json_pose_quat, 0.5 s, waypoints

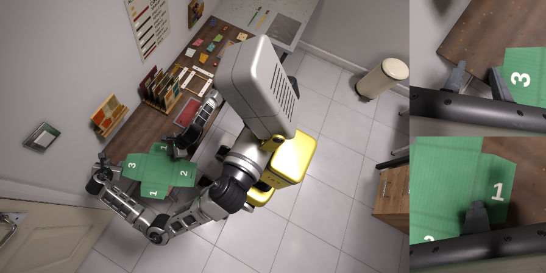R 354 147 17, 35 36 -86, 72 -69 0, 0. L 539 324 21, 37 -48 -80, -90 -40 -18, 43. Base. Camera 108 340 981, 14 -35 -93, -85 -53 7
{"right": {"position": [0.354, 0.147, 0.017], "rotation": [0.103, -0.888, -0.379, -0.240], "gripper": 0.000}, "left": {"position": [0.539, 0.324, 0.021], "rotation": [0.096, 0.781, -0.537, 0.305], "gripper": 0.043}, "base": [0.000, 0.000, 0.000]}

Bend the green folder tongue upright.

{"right": {"position": [0.355, 0.147, 0.016], "rotation": [0.103, -0.888, -0.379, -0.239]}, "left": {"position": [0.529, 0.320, 0.031], "rotation": [0.097, 0.781, -0.537, 0.305], "gripper": 0.044}}
